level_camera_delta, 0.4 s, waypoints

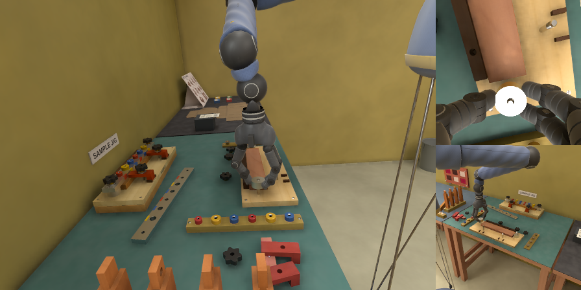R 82 358 626, 2 100 1, 94 -1 -34, 28, tips 0 -25 176, 15 26 178, -15 25 178. Camera 426, -3 36 93, 100 9 0

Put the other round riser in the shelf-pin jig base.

R500510500500500500485t500512496i500489497m500491498
